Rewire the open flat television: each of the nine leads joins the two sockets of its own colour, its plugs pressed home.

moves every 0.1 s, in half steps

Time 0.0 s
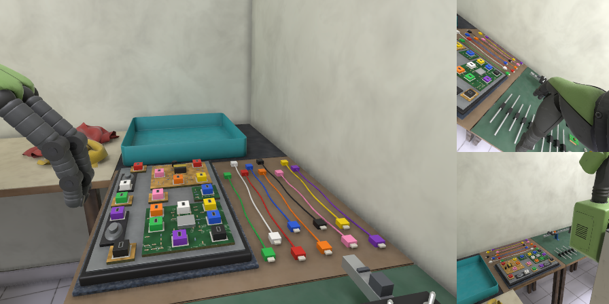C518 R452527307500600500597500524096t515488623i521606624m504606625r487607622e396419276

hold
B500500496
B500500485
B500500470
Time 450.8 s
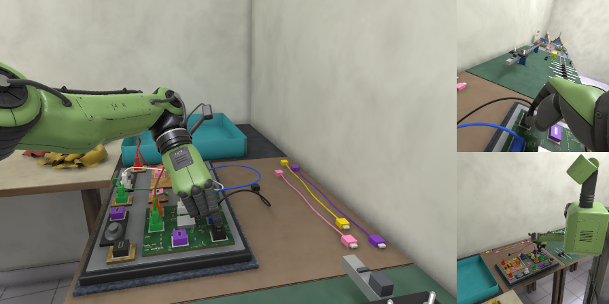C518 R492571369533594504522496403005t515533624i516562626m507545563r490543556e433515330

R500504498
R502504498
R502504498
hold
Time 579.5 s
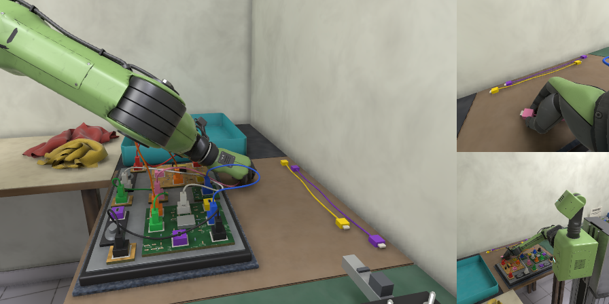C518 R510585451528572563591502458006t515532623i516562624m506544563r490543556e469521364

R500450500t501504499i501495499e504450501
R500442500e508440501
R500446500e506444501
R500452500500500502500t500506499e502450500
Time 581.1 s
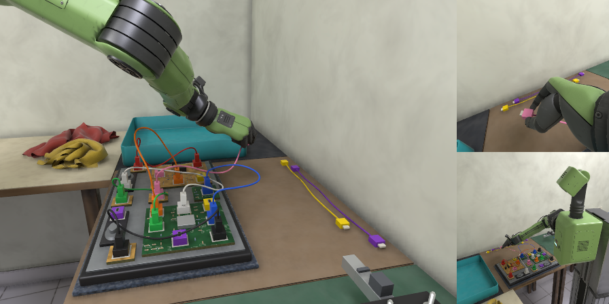C518 R509560451528573563591501459007t515531624i516562625m506545562r490543555e469496364

R463484489483480493500
R442474486471468489500
R425468485462458485500t501507498i500493498m500500501
R417468485455456480500t502509498i501491498
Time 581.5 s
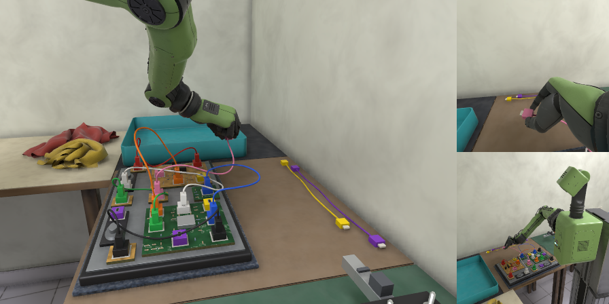C518 R496554447521583551598485485007t515532624i515562625m506545563r490543555e476479368

R417472485453458478500t502511497i502489497
R431478488453458478500t502513496i502487496e516434570
R447484491454458476500t501514495i502485495e509450563
R456486494454458476500t501513496i502486496e504468547
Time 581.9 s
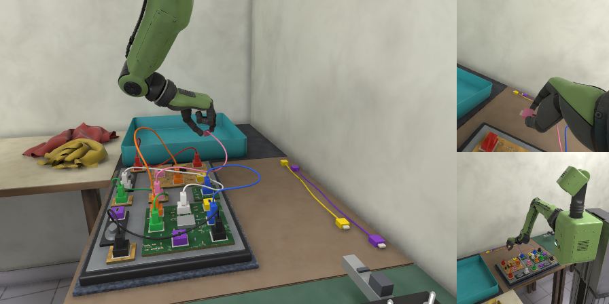C518 R482550444525593527592469523006t516533624i515562625m506545563r490543555e480463383

R460488495454458476500t500507498i501492498m500500499e500480535
R460488495455458478500t500505499i501494498e500484522
R459490493454456482500i501493498e500492512
R458490495456454482500m500500501e499494506
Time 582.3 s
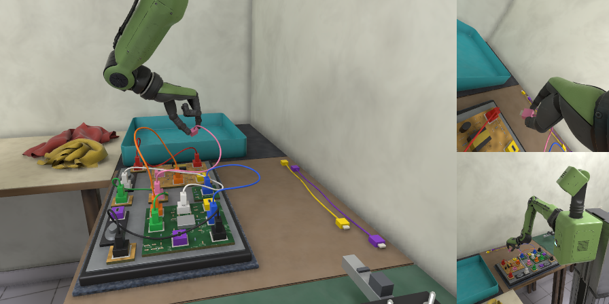C518 R474547442534594505573470561007t516531624i516562625m506545562r490543555e480459389

R458494495456452484500i501494498e499496504
R460498495458452485500t501508498i501493498e499496504
R463500493460450487500e499498506
R463506493460448487500e500498502
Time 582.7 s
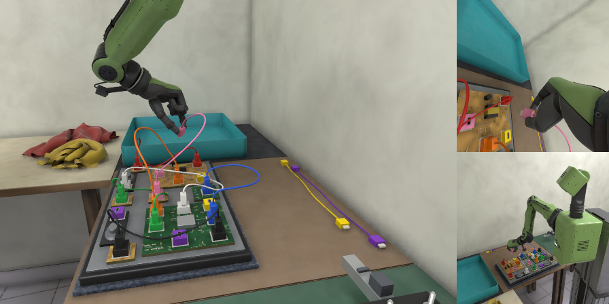C518 R467547440544589492547484587007t516532624i516562625m506545563r490543555e480458390

R465512492461448489500e500500502
R467520492463446491500e501506494
R469526492465444494500e501504494
R471538493467446500500t500508498i501492498
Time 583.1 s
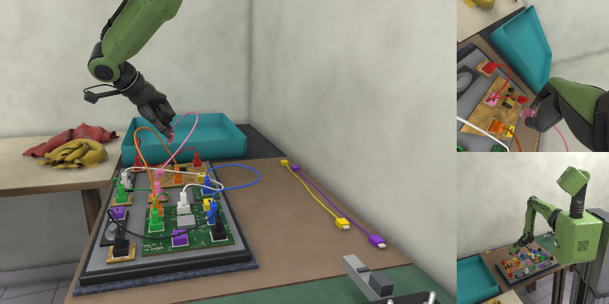C518 R460551438556582488503512599007t516532624i516562625m506545563r490543555e480458390

R475550492472448507500t500507498i501493498
R483554495488470520500t500509498i501491498
R491550494505500529500t501511497i502489497
R497538495511516528500t501512496i502487496
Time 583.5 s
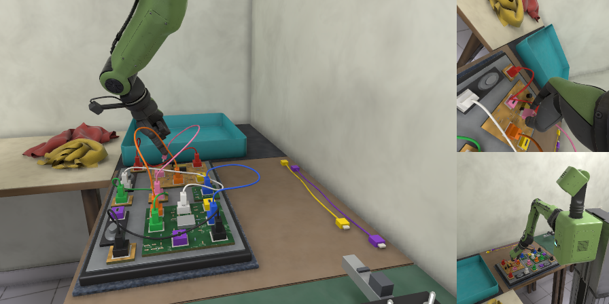C518 R456562437544589491486516598006t515532624i516563625m506545563r490543555e480464381

R498524500511516520500
R498514502508510514500t500506498i500492498
R498508502505506507500
hold
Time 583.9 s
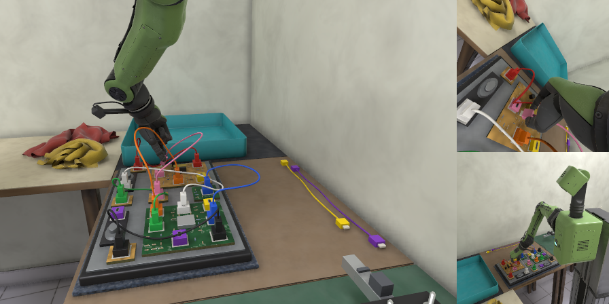C518 R456565437536593493492510599007t515532624i515563625m506545563r490543555e478470372

Ri501492498
hold
hold
hold
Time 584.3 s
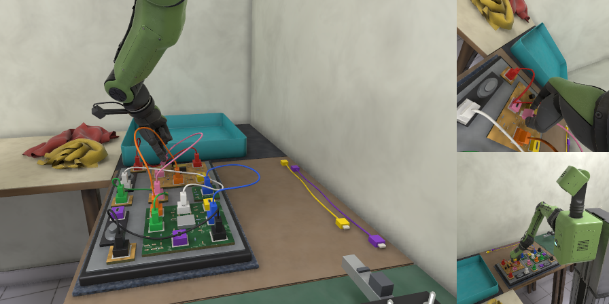C518 R456565437536593493492510599007t515532624i515563625m506545563r490543555e478471371

R494510501504494501500
R491518503508488501500
R491518506508490503500
R494512509507492507500
